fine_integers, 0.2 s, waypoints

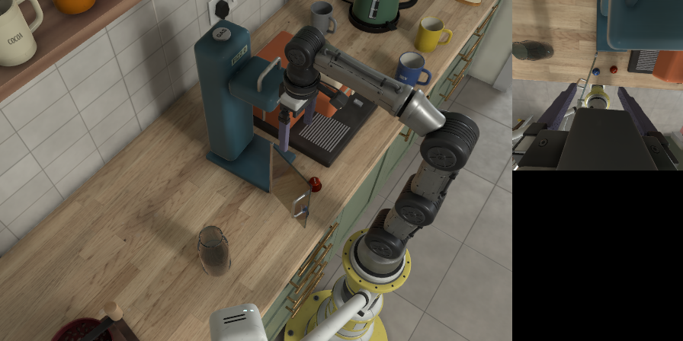R 263 27 311, 1 0 -100, 2 -100 0, 80. Camera -77 564 1109, 36 -42 -83, -78 -63 -1
26329,2698,31142,-31403,-327,-158,8000

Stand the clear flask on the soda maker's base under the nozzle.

26355,4592,30640,-31348,-1560,-894,8000
